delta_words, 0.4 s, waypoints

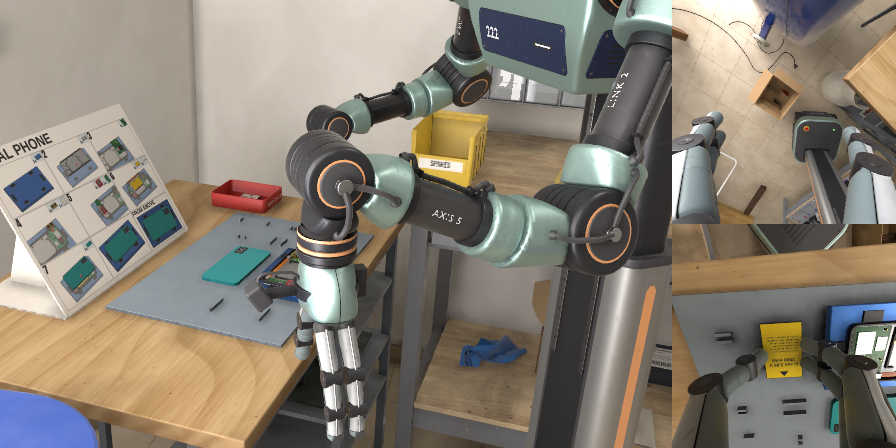R -2 597 1414, 0 100 -2, -35 -2 -94, 34, tips 0 -26 145, 12 25 147, -12 25 146. L 1 453 676, 0 100 0, -33 0 95, 126, tips 0 75 145, 12 -74 147, -12 -74 147. Base. Camera 629, 1 37 93, 100 -3 0

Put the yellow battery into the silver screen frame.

R right 0 close 20t500506500i500495500m500495500 L right 0 tipaway 0 B500500500
